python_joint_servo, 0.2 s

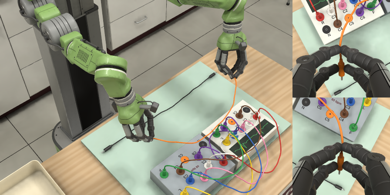R joints 6 1 77 31 48 -112 95, 633 -203 185, 31 17 -94, 47 -88 -1, 0, tips 18 -5 148, 18 7 148, -18 9 147, -18 -14 147. L joints 4 2 76 32 48 -112 96, 636 190 185, 31 -17 -94, -48 -88 0, 0, tips 18 5 147, 18 -8 147, -18 -10 146, -18 12 146. Torso joints 819. Base. Camera 1128 -628 1082, -50 44 -75, 67 75 -1
right.servo_j([0.101, 0.015, 1.344, 0.543, 0.839, -1.951, 1.653])
right.gripper.move(0.000)
right.move_thumb(0.018, -0.005, 0.148)
right.move_index(0.018, 0.007, 0.148)
right.move_middle(-0.018, 0.009, 0.147)
right.move_ring(-0.018, -0.014, 0.147)
left.servo_j([0.073, 0.031, 1.322, 0.554, 0.831, -1.956, 1.668])
left.gripper.move(0.000)
left.move_thumb(0.018, 0.005, 0.147)
left.move_index(0.018, -0.008, 0.147)
left.move_middle(-0.018, -0.010, 0.146)
left.move_ring(-0.018, 0.012, 0.146)
torso.move(0.819)
base.move(0.000, 0.000, 0.000)

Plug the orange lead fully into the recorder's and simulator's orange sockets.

right.servo_j([0.048, -0.012, 1.328, 0.619, 0.689, -1.745, 1.810])
right.move_thumb(0.019, 0.004, 0.143)
right.move_index(0.018, -0.005, 0.142)
right.move_middle(-0.018, -0.004, 0.142)
right.move_ring(-0.018, -0.002, 0.142)
left.servo_j([0.027, 0.007, 1.305, 0.629, 0.685, -1.752, 1.820])
left.move_thumb(0.018, -0.004, 0.143)
left.move_index(0.018, 0.004, 0.142)
left.move_middle(-0.018, -0.001, 0.142)
left.move_ring(-0.018, 0.002, 0.143)
